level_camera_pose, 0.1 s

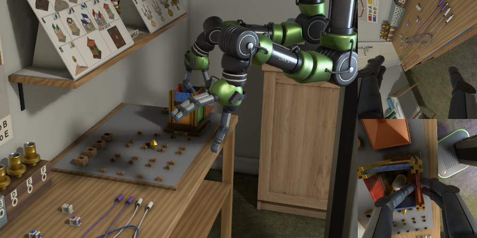R 66 635 1845, 6 100 -3, 92 -7 -38, 11, tips 0 -14 146, 12 14 147, -12 14 147. L 41 519 1220, -63 71 -31, 64 71 31, 126, tips 0 75 145, 12 -74 147, -12 -74 147. Base. Camera 790, 0 37 93, 100 0 0
R517659711506600497592493462011t500500500i500500500m500500500 L510630555437571469564571531126t500500500i500500500m500500500 B500500500

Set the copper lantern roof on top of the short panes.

R517658711506600497592494462014t500498500i500501500m500501500
